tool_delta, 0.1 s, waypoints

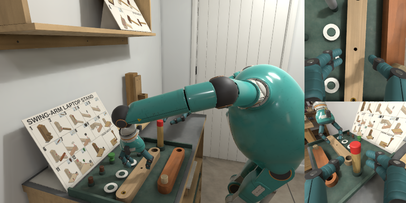R 67 360 877, -79 35 -50, -53 0 85, 46, tips 0 -32 145, 12 31 146, -12 31 146. L -66 437 642, 13 94 31, 93 -1 -38, 57, tips 0 37 145, 12 -37 146, -12 -37 146. Base. Camera 510, -1 29 96, 100 3 0

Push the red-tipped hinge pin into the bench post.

R504501525500500500487t500506499i500496499m500496499 L497500524500500500502t500502500i500499500m500499500 B500500500
